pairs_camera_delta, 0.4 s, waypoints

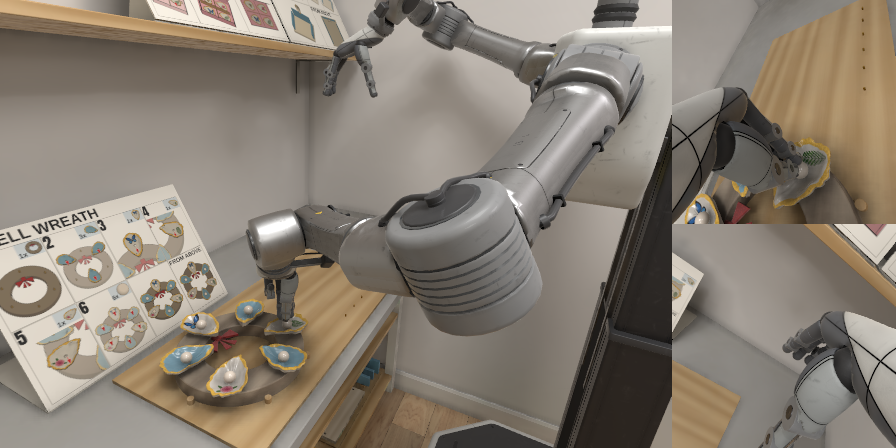R 33 -325 948, -2 94 35, -87 -19 45, 104, tips 9 -10 133, 25 112 135, 7 113 135, -11 113 131. L -101 176 775, -3 94 34, 14 34 -93, 0, tips 18 -44 134, 26 -53 135, 7 -51 135, -11 -44 66. Base. Camera 1336, 3 -94 -35

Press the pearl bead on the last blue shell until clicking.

R: position x=+2 y=-1 z=-1 rotation rx=+0.0 ry=+0.0 rz=+0.1 | L: position x=-62 y=-28 z=+25 rotation rx=+0.2 ry=+0.0 rz=+0.0 thumb thumb_x=+0 thumb_y=-7 thumb_z=-2 index index_x=-1 index_y=+1 index_z=-1 middle middle_x=+0 middle_y=-1 middle_z=+0 ring ring_x=+0 ring_y=+0 ring_z=+2 | base forward=+0 left=+0 turn_left=+0.0
